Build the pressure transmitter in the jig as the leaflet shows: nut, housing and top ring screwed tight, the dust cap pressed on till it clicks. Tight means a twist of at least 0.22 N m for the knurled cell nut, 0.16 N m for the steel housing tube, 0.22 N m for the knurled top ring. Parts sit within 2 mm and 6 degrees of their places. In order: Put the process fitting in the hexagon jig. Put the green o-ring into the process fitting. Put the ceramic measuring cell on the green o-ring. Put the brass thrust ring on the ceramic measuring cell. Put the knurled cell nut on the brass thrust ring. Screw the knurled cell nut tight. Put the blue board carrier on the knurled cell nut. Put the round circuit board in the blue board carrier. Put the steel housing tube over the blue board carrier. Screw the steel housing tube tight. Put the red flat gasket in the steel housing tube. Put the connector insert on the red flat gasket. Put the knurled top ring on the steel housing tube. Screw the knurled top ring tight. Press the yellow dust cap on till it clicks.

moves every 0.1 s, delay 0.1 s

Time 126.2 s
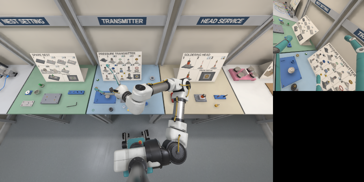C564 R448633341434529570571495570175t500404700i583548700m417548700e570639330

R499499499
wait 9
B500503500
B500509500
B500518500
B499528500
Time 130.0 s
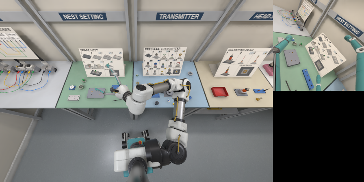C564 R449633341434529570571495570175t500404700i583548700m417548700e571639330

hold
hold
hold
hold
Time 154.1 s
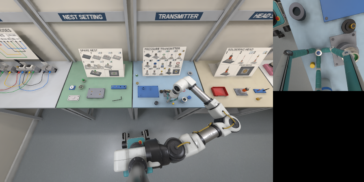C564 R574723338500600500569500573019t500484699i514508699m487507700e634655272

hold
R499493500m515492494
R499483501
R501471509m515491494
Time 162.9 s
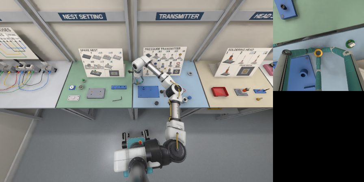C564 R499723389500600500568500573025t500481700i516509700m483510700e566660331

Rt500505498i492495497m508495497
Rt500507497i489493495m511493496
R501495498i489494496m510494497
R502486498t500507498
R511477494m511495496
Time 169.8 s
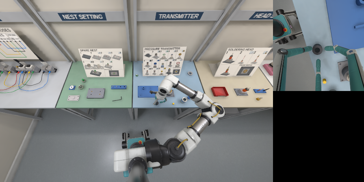C564 R544714332500600501569499573046t500470699i525514700m474514700e622659294

R498500498
hold
hold
R500507499
R501514499
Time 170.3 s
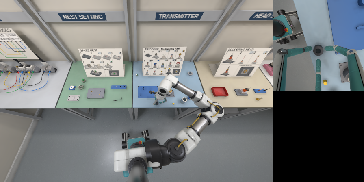C564 R544715332500600500569500573046t500470699i525514700m474514700e622659294

R501519498
R501518498
R500511499500500500500
R499505499
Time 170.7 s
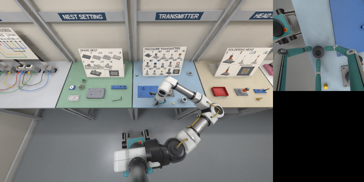C564 R544721331500600500568500573046t500470699i525514700m474514700e622661293

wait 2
R499499499
hold
Rt500504500i496498500m505498500
hold
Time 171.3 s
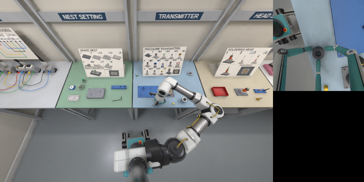C564 R544722331500600500568500573044t500471699i524514700m475514700e622661293

Rt500504500i496497500m505497500
Rt500504500i496497500m505497500
Rt500504500i496498500m505497500
Rt500501500i498499499m502499499
Rt500508497i489494496m512493495
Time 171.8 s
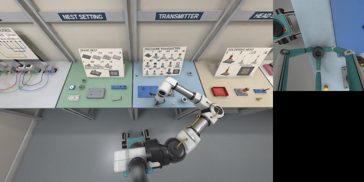C564 R544722331500600500568500573034t500476700i520512700m480511700e622661293

Rt500516495i479488492m521488491
Rt500521493i474485489m526485489
hold
R500493499500499500500t500519494
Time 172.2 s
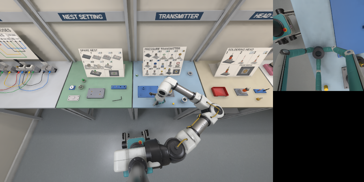C564 R544722331500600500568500573031t500478698i519511699m482511699e622661293

R501484500500497500500i474484490
R507473506500490500500
R516465513500481500500
R528462523500471500500
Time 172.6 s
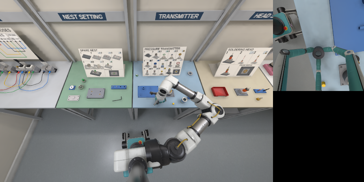C564 R546715333500600500561500579031t500478698i519511699m482511699e623659292

R539463531500462500500
R547468537500456500500
R552474542500452500500
R553481542500454499500
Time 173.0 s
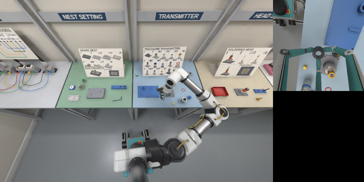C564 R561705345499600499520501598031t500478698i519511699m482511699e625655289

R551490540500459499500
R544497534501469499500e502495497
R533503526501480499500
R521505516i475483489
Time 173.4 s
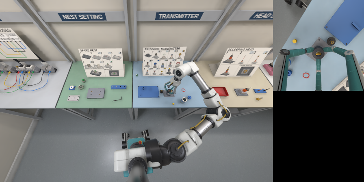C564 R574703356500600499484501599031t500478698i519511699m482511699e626654288

R510503508
hold
hold
hold
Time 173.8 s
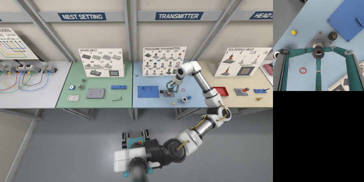C564 R578704359500600500478500598031t500478698i519511699m482511699e626654288

hold
R499499498
R498499497
R498501497
R498503498
R498505499
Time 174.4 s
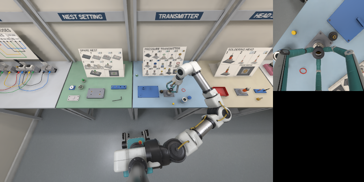C564 R578705359500600500478500598031t500478698i519511699m482511699e626654287

R499506499
R499506499
R499506498
R499505498
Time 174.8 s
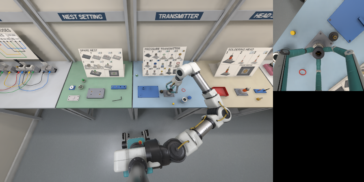C564 R578707359500600500478500598031t500478698i519511699m482511699e626655287

R499505499
R499504499
R499503499
hold
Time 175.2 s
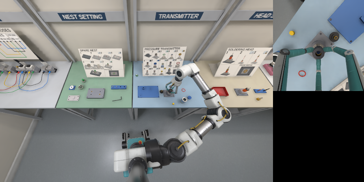C564 R578709359501600500478500598031t500478698i519511699m482511699e626655287

hold
hold
hold
R498500499500511500500t500517495i477484491m523487492
R498500499500524500500t500516495i478485491m522488492
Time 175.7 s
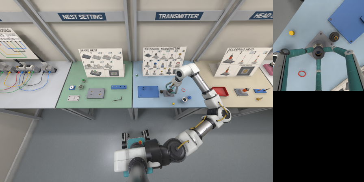C564 R578709359500600500481500598031t500477698i519511699m482511699e626655287

R498500499500543500500t500515496i479486492m520488493
R498501499500559500500i480487492
R498501499500569500500t500514496m519488493
R498501499500574500500
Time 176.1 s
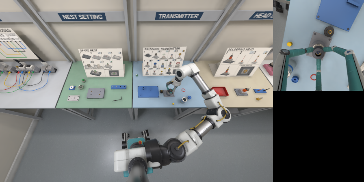C564 R578709359500600500536500593031t500477698i519510699m482511699e626656287

R498501499500576500500i481488493m518489494e501500498
R498501499500577500500
R498501500500577500500
R498501500500577500500
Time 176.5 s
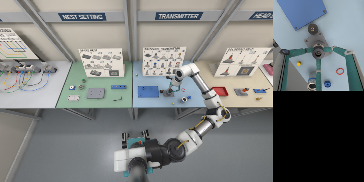C564 R578710359500600500594500534031t500477698i519510699m482512699e626656287

R498501500500577500500
R498501500500577500500
R498501500500577500500i481489493m518487493
R499501500500576500500e502499497
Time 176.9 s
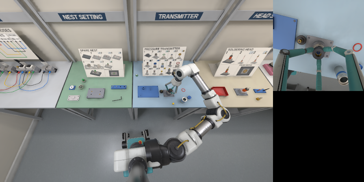C564 R578710359499600500587500451031t500478698i519510699m482512699e626657287

R499501500500576500500t500513496m517486493
R499501500501577500500
R499501500501577500500
R499501500500577500500
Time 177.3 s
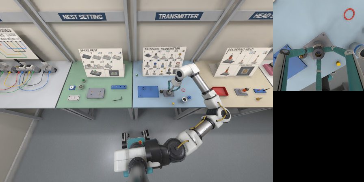C564 R578710359499600500520501402031t500478698i519511699m482512699e627656287

R499501500500577500500
R499501500500577500500
R500501500500577499500t500512497i480490493m517486493
R500501500500577500500e500499500
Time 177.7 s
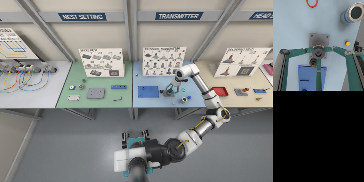C564 R578710359500600501448500415031t500478698i519511699m482512699e627657287

R500501500500577500500
R500501500500577500500
R500501499500577500500
R500501499500577500500
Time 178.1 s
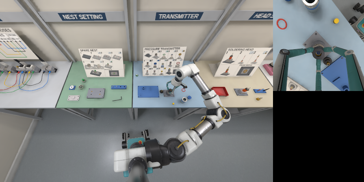C564 R578710359500600500400500494031t500477698i519511699m482510699e627657287

R500501499500577500500
R500501499499573500500t500513497i481488493m518488494
R500501499499553500500
hold
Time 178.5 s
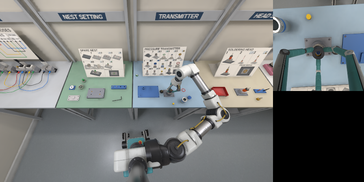C564 R578710359500600500426500567031t500477698i519511699m481510699e626657287

R500501498500513499500
hold
hold
hold
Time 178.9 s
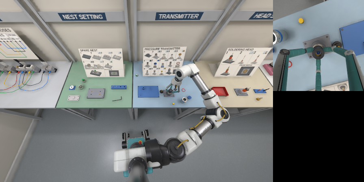C564 R578710359500600500433500575031t500477698i519511699m481510699e626658287

R500501499500500500500
R499499499
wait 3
R499498499
Ri482488493m518489494
hold
hold
R499500498t500510498i487492496m513493496
R500502498500498500500t500503499i496498499m504498499
R500502498500494500500t500499500i501500500m499500500
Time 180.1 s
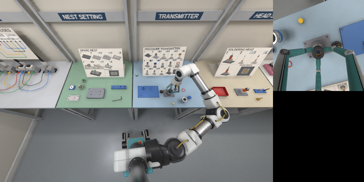C564 R578710359500600500433500575032t500476699i519511699m481510699e626658287

R500501498500487500500t500499500i501500500m499500500
R500500499500468500500t500498500i502500500m499501500
R499499499500447500500t500497500i502501500m499501500
R499497499500432500500t500495500i505502500m494504500
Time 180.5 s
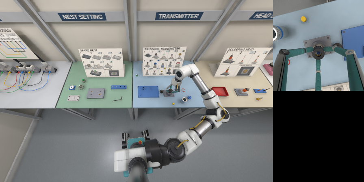C564 R578710359500600500419500558037t500474699i522512699m479511699e626658287

R499497499500425500500t500497500i504503500
R499497499500423500500
R499497499500422500500t500499500m499501500
R499497499500421500500t500499501
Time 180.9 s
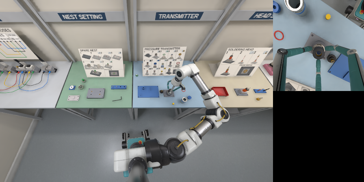C564 R578710359500600500402500479047t500471699i526515699m474515700e626658287

R499497499500421500500e501497499
R498498499500421500500
R499498499501422500500
R499498499501422500500
